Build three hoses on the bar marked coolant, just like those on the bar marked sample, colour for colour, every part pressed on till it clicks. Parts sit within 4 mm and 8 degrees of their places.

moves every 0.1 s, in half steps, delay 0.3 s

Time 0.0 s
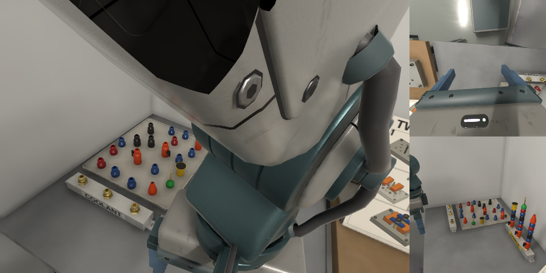C537 R510569274500600500404500527110e461454227

hold
B505500500
B518500500
B534500500
B546500500
B550500500
B546500500
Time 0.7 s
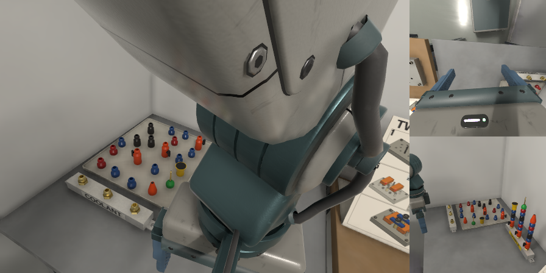C537 R511569278500600501404500527110e462454230

B535500500
B518500500
hold
hold
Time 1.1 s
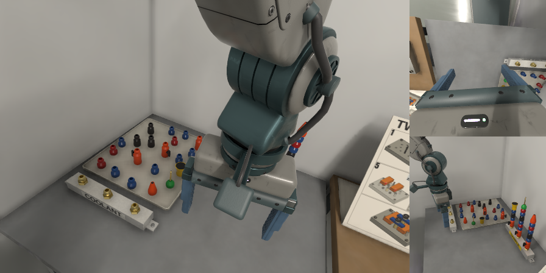C537 R517569299500600500404500527110e468454249

hold
hold
hold
hold
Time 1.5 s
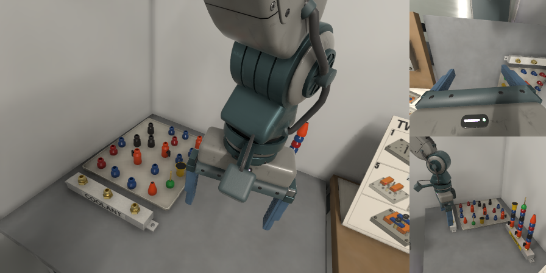C537 R518569300500600500404500527110e469454254

R497492508500500500460
R493486519500498500460
R482494544500492500460
R472510569500484500466
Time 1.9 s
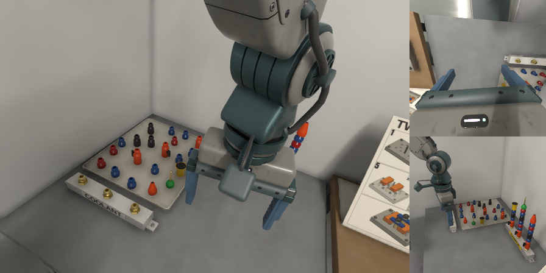C537 R518569300500600500404500527110e469454254

R468524588500476500500
R464534594500470500500
R463540595500466500500
R463544595500464500500
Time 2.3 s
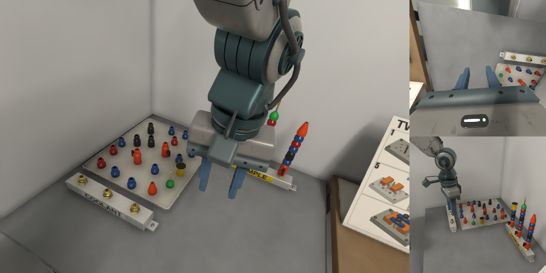C537 R513569312500600500402500519038e470455257

R464544594500462500500
R465542591502462499500
R466540590503462500500
R466540587501462502500
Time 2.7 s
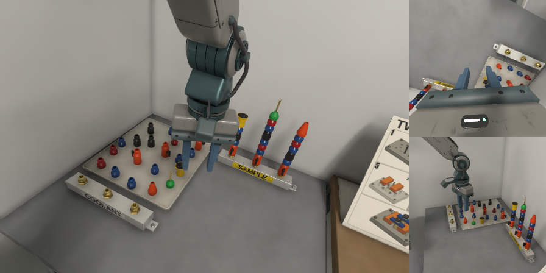C537 R506577330500600499400500497038e476459272

R466542590500462500500
R463544592502462499500
R462544593502464499500
R464544594500468500500
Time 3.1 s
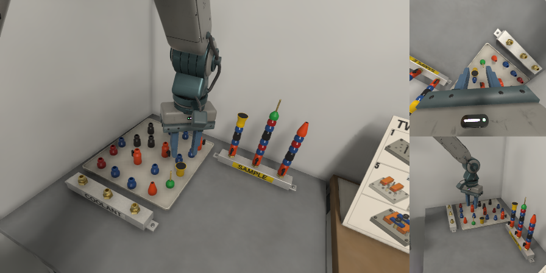C537 R497587352500600499406499465038e481467287

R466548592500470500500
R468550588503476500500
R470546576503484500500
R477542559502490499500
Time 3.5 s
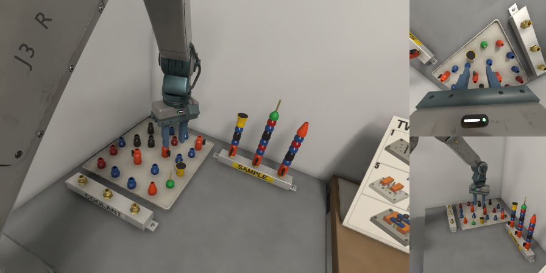C537 R489597372500600499418499442038e483479304

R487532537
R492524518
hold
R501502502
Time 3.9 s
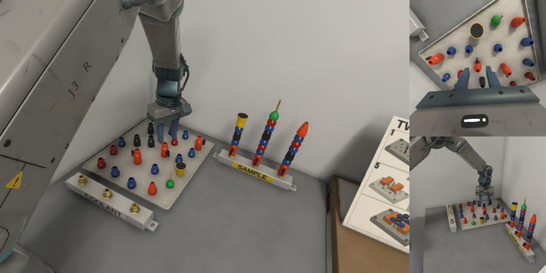C537 R483607387500600500426500433038e482493317

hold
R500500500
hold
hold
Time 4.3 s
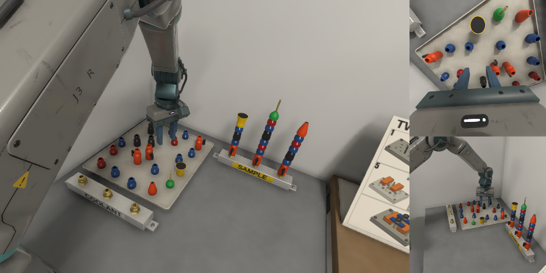C537 R483609388500600500425500434038e481495319

hold
R499488498500504500500
R493478495500510500500
R484474490500536500500
R477480488500564500500
R474486488500578500500
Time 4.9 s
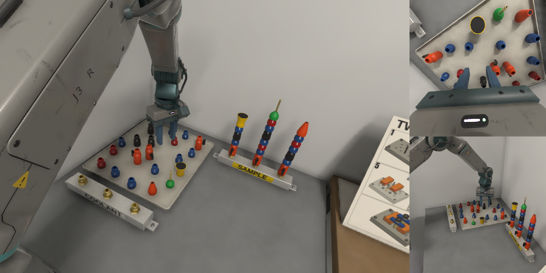C537 R483608388500600500425500434038e481495318

R477494488500580500500
R481496490501580502500
R481498490501580502500
R482500489500580500500
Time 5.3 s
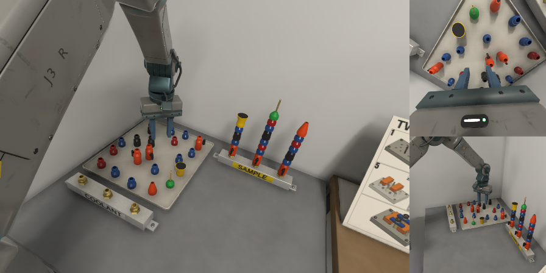C537 R478604386500600500405500469038e475490317

R481500490500578500500
R482500492500578500500
R481500490500580500500
R481502490500580500500
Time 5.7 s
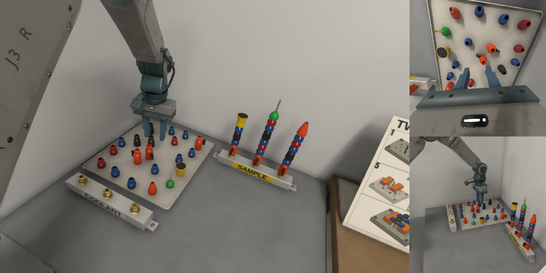C537 R474603383500600500404500529038e467488316

R481502490502580499500
R480504488500580500500
R478506487500580500500
R475512487500576500500
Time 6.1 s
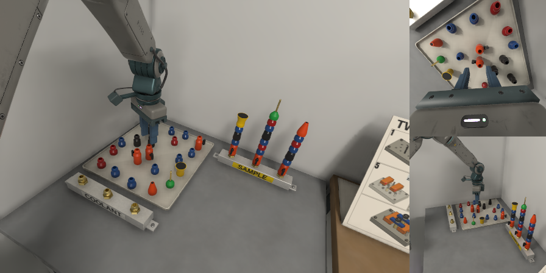C537 R470603381500600500437500578038e459487316

R474516485500568500500
R481518490500542500500
R490518495502516499500
R496512495
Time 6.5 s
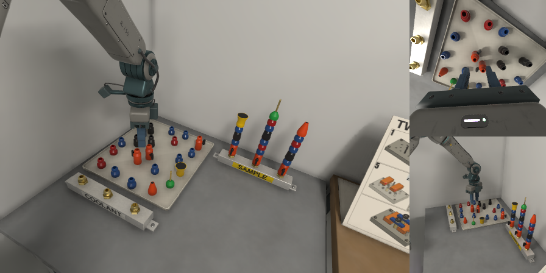C537 R466604379500600500484500599038e450487316

R499504498
hold
hold
hold
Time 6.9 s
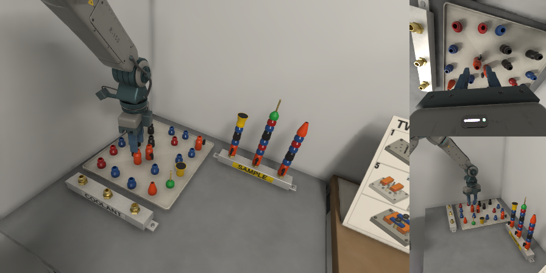C537 R462608377500600500511500599038e446488316

R499506498
R499518498
R499536498
R500548500
R500550500
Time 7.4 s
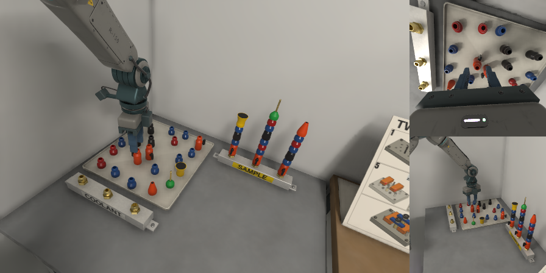C537 R462609377500600500510500599038e446489316

R502546499
R500534500
R500520500
R500508500
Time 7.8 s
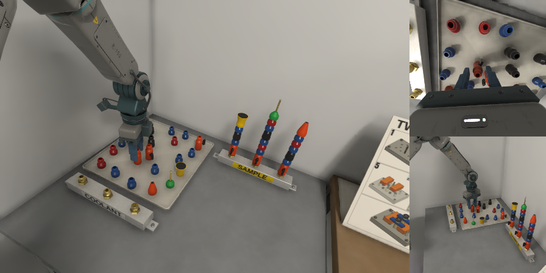C537 R462617377500600500510500599038e446494320

hold
hold
R500500500498500501462
hold
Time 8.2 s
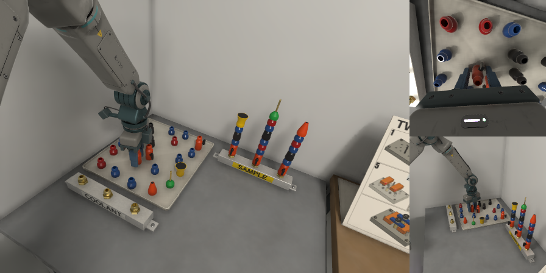C537 R462623377500600500510500599038e447497323

R502500499500500500500
hold
hold
hold
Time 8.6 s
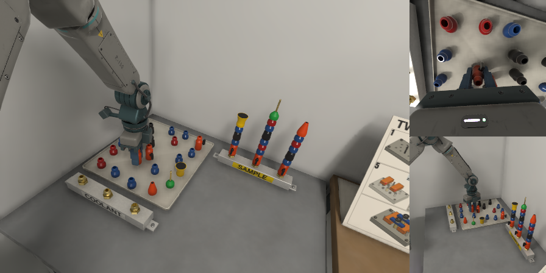C537 R462623377500600500510500599024e447497323

R500486500
R496472495500494500500
R482460482500470500500
R467454468500444500500
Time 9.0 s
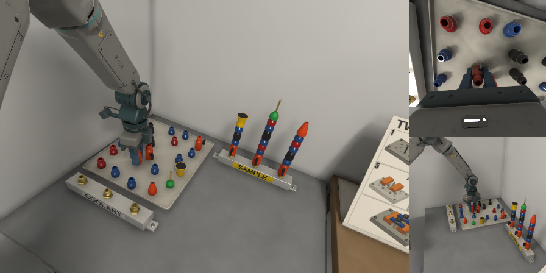C537 R462623377500600500510500599024e447497323

R461460460500426500500
R459470459497418500500
R461478460497416500500
R462482462498416501500
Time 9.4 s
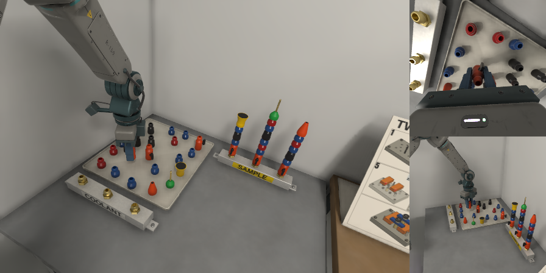C537 R457614372500600501482499598024e447490317

R462484462498418501500
R461484460500418500500
R459484459500416500500
R457486456498418501500
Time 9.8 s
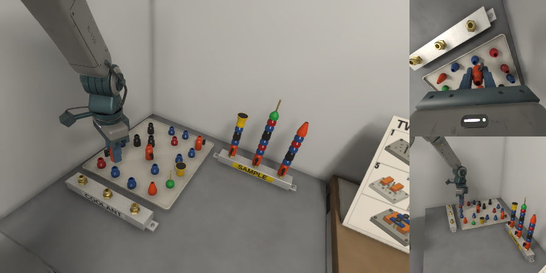C537 R450610364500600500432500574024e449482311

R454490455497426500500
R454496455500438500500
R466504466500462500500
R480510480
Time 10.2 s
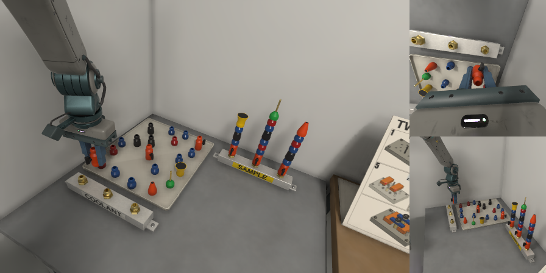C537 R441607355500600500402500520024e451476305

R493510492
hold
hold
hold
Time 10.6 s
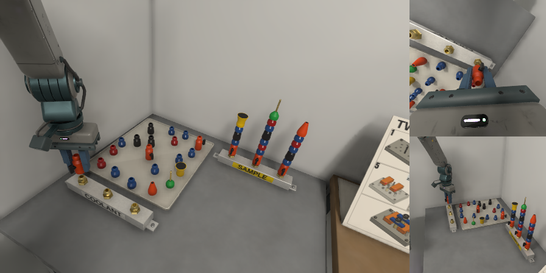C537 R433608348500600500401500490024e449475303

hold
R500510500
R502520499
R502524499
R502522499
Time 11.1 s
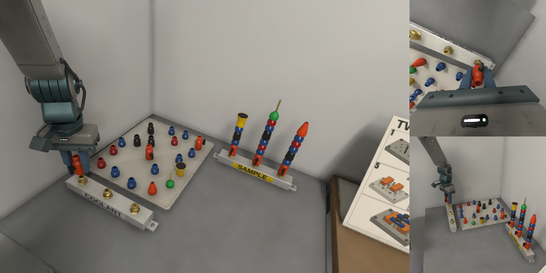C537 R434608348500600500400500490024e449475303

R502518499
R500516500
R500516503
R500512503
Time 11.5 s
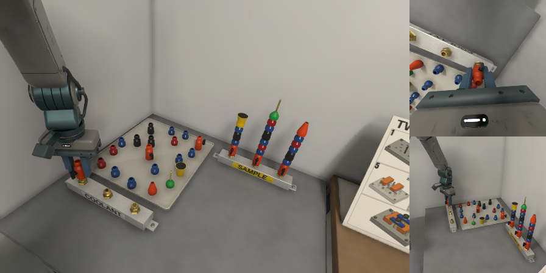C537 R434612348500600500400500491024e448478306

R500512503
hold
hold
R500506503500500500514
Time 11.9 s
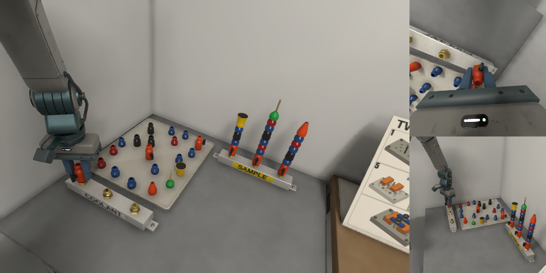C537 R434614347500600500400499491024e448479307

R500500500
hold
R499496498
R500488500
R500474500
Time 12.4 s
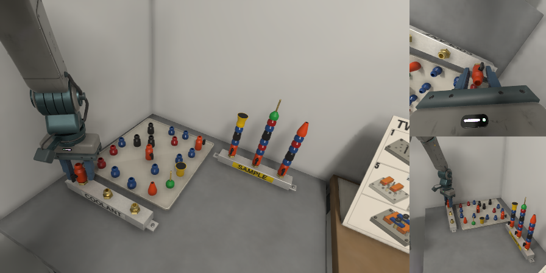C537 R434615347500600500400499491038e448479307

R502454499
R501436502
R508438506
R517450517500496500500
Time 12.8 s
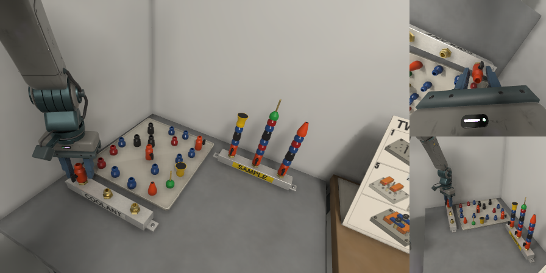C537 R434612347500600500400500491038e448477305

R537472537500488500500
R555488555499480498500
R567504563499474498500
R570510566500468500500
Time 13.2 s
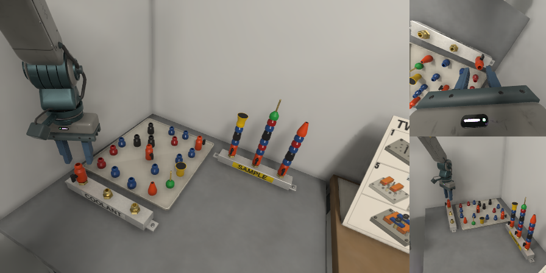C537 R435599349500600500401500490038e451471298

R570516566500466500500
R569518568500466500500
R569522568500468500500
R566524565500472500500
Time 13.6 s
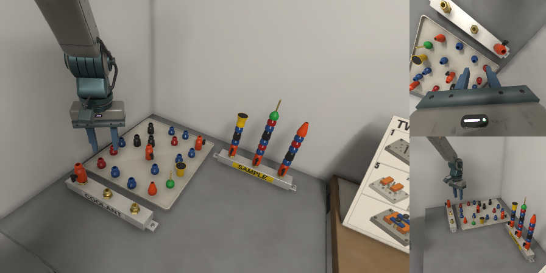C537 R448599362500600500404500471038e460475304

R557526554500480500500
R544526542502488499500
R526522525502494499500
R513518512
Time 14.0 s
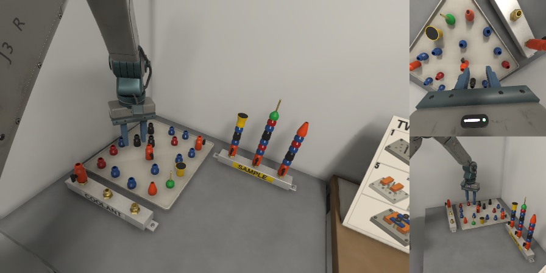C537 R461603375500600499413500451038e470485313

hold
hold
R500500500
hold
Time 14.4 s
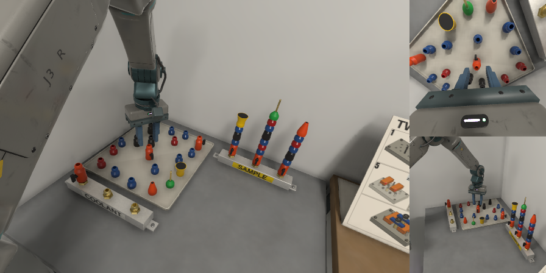C537 R470608383500600499417500444038e474491318

hold
hold
R500508500
R500518500
R500534500
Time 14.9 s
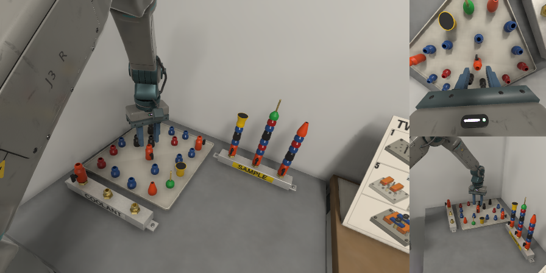C537 R470609383500600500417500444038e474491318

R501548502
R501552502
R500546500
R499532498
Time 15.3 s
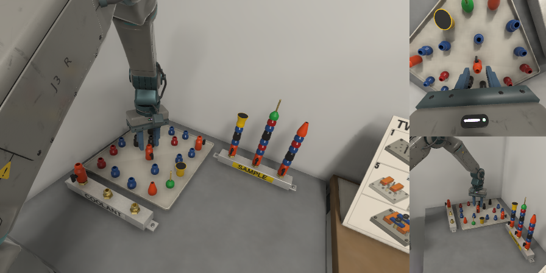C537 R470614383500600500417500445038e474494319

R500518500
R500508500
hold
hold
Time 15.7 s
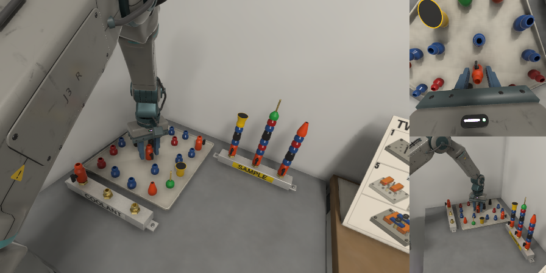C537 R470622383500600500417500445038e475500323

R500500500501500502462
hold
hold
hold
hold
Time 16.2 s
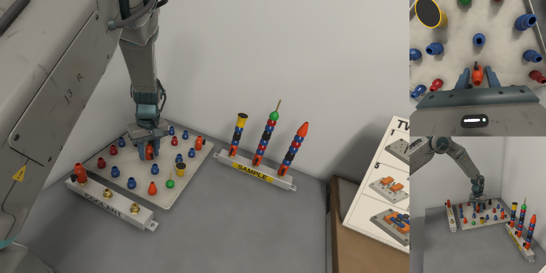C537 R470623383500600500417500445038e475500324

hold
R500486497
R499472490500502500500
R501454467500512500500
R503444442500524500500
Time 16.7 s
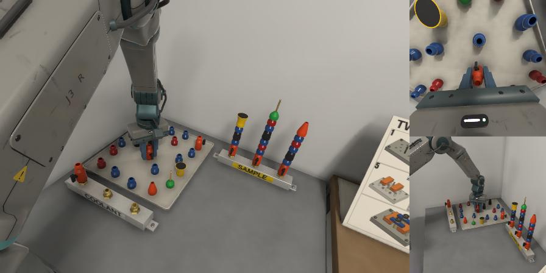C537 R470623383500600500417500445025e475500324

R505446417500544500500
R505458398498562501500
R504470391498574501500
R504478388497580500500
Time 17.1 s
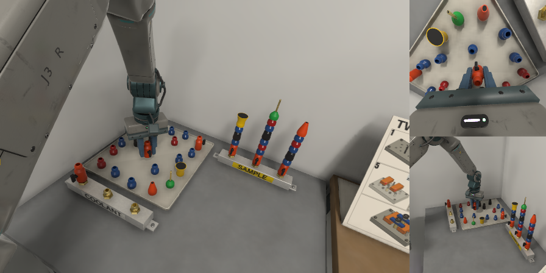C537 R470613375500600501410500456025e474491317

R504484388497580500500
R501488391500572500500
R503494402500556500500
R503500421500538500500
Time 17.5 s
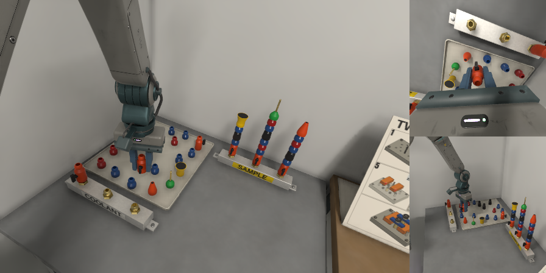C537 R471607354500600500400500503025e469476304

R501508449498518501500
R502512472
R501510489
hold
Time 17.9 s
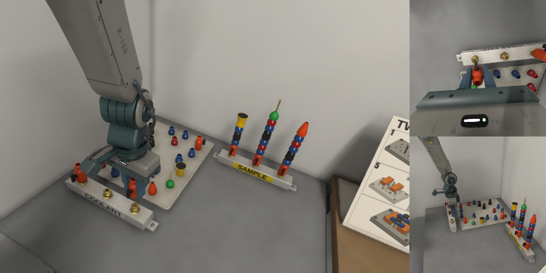C537 R472606333500600501410500545025e465469294

hold
hold
hold
R500510500500502500500
R501520502500504500500
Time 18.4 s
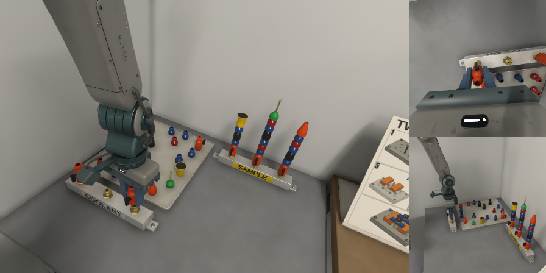C537 R472608330499600500411499546025e466469295

R501524502
R500520503502502499500
R500518500
R500516500
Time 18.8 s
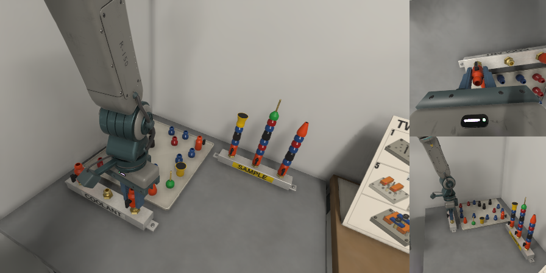C537 R472611330499600500412500548025e466470297

R500514500
R500512500
hold
hold
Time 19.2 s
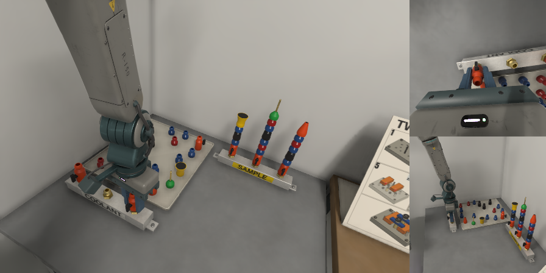C537 R472614330500600500412500548025e466473300

R500504500498500501514
R500500500
hold
R502494499
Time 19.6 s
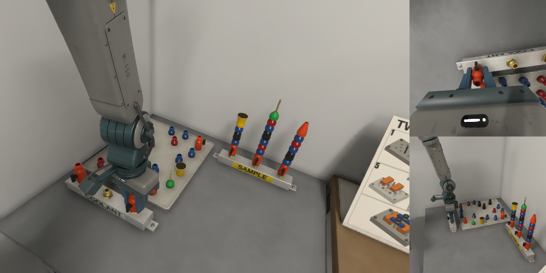C537 R472615330500600501413500548025e467473301

R502486499
R500474500
R500454500
R504440507500498500500
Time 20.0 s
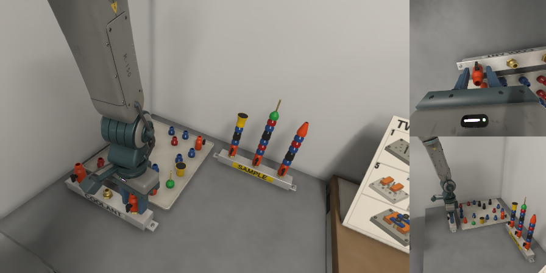C537 R472614330500600500413500548039e467473301

R516444528500486500500
R528460555499470498500
R540476574499448498500
R545488583500430500500
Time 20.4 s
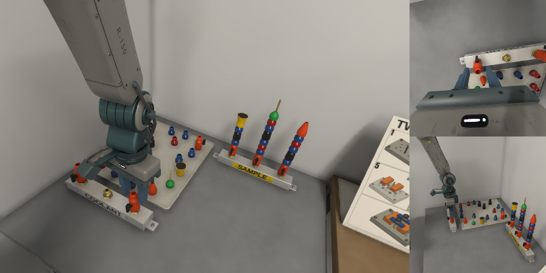C537 R473604331500600500412499547039e465468293

R545494583500422500500
R542498580500420500500
R540500574500418500500
R539500570500418500500
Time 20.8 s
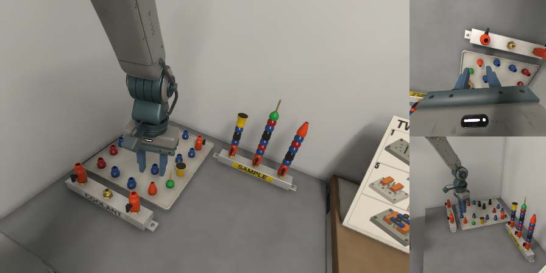C537 R482599347500600500400500506039e471469294

R537500568500420500500
R534500568500420500500
R536500569500420500500
R538500572500418500500
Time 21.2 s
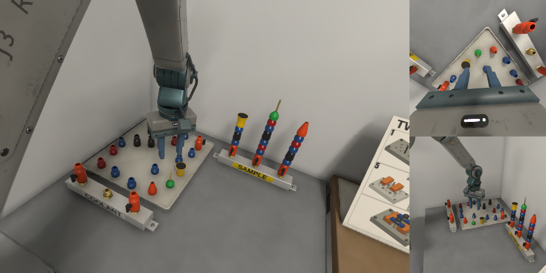C537 R489599361500600500411500454039e482476301

R541502576500418500500
R542506577500420500500
R543512584501424502500
R544520586501432502500
